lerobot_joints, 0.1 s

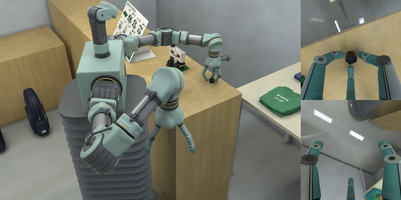R joints 170 81 -131 117 -136 165 117, 278 -442 1291, 0 0 -100, 89 46 0, 142, tips 0 -82 147, 71 41 147, -71 41 147. L joints 71 47 -72 68 -138 108 -65, 576 400 978, 0 0 -100, 64 -77 0, 42, tips 0 29 146, 25 -14 146, -25 -15 147. Torso joints 481. Base. Camera 240 -1233 2048, -2 80 -59, 100 -2 -5
{"right_j1.pos": 170.2, "right_j2.pos": 80.7, "right_j3.pos": -131.1, "right_j4.pos": 117.4, "right_j5.pos": -135.9, "right_j6.pos": 164.6, "right_j7.pos": 117.3, "right_grip.pos": 100, "right_thumb_x.pos": 0.0, "right_thumb_y.pos": -81.8, "right_thumb_z.pos": 146.7, "right_index_x.pos": 70.7, "right_index_y.pos": 40.8, "right_index_z.pos": 146.7, "right_middle_x.pos": -70.7, "right_middle_y.pos": 40.8, "right_middle_z.pos": 146.7, "left_j1.pos": 71.2, "left_j2.pos": 46.9, "left_j3.pos": -71.8, "left_j4.pos": 67.8, "left_j5.pos": -137.7, "left_j6.pos": 107.7, "left_j7.pos": -65.4, "left_grip.pos": 30, "left_thumb_x.pos": 0.0, "left_thumb_y.pos": 29.3, "left_thumb_z.pos": 146.4, "left_index_x.pos": 25.0, "left_index_y.pos": -14.1, "left_index_z.pos": 146.2, "left_middle_x.pos": -25.4, "left_middle_y.pos": -14.8, "left_middle_z.pos": 146.9, "t1.pos": 481.2, "forward.pos": 0.0, "left.pos": 0.0, "turn_left.pos": 0.0}

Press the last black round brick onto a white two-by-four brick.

{"right_j1.pos": 170.3, "right_j2.pos": 80.7, "right_j3.pos": -131.2, "right_j4.pos": 117.4, "right_j5.pos": -135.9, "right_j6.pos": 164.7, "right_j7.pos": 117.2, "right_grip.pos": 100, "right_thumb_x.pos": 0.0, "right_thumb_y.pos": -81.8, "right_thumb_z.pos": 146.7, "right_index_x.pos": 70.7, "right_index_y.pos": 40.8, "right_index_z.pos": 146.8, "right_middle_x.pos": -70.7, "right_middle_y.pos": 40.8, "right_middle_z.pos": 146.8, "left_j1.pos": 70.5, "left_j2.pos": 46.8, "left_j3.pos": -71.6, "left_j4.pos": 67.8, "left_j5.pos": -137.7, "left_j6.pos": 106.9, "left_j7.pos": -65.0, "left_grip.pos": 30, "left_thumb_x.pos": 0.0, "left_thumb_y.pos": 28.9, "left_thumb_z.pos": 146.6, "left_index_x.pos": 25.3, "left_index_y.pos": -14.5, "left_index_z.pos": 147.0, "left_middle_x.pos": -25.7, "left_middle_y.pos": -14.9, "left_middle_z.pos": 147.0, "t1.pos": 481.2, "forward.pos": -0.1, "left.pos": 0.1, "turn_left.pos": 0.0}
